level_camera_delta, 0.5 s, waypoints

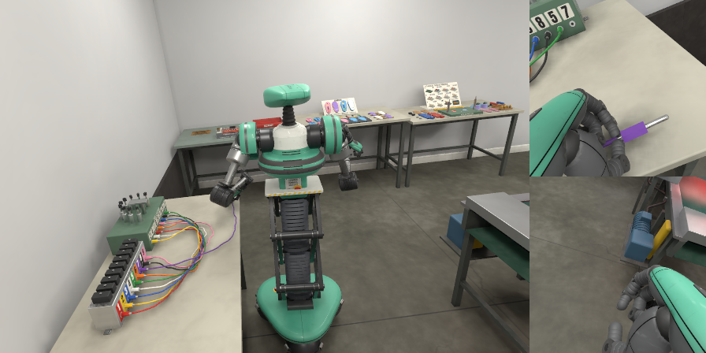R 495 732 1861, -9 94 32, 99 12 -8, 7, tips 18 31 106, 18 63 108, 6 43 74, -10 40 66, -22 39 60. L -285 928 1753, -4 94 33, 99 0 12, 0, tips 18 -38 105, 19 -55 107, 7 -44 67, -10 -40 60, -21 -40 54. Base. Camera 1766, -4 40 91, 100 9 0

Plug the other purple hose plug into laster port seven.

R500500500500500500501t500500501i500500500m500500500r500500499l500500500 L499477500500500500501t501487493i503514492m500499496r500499497l500499497
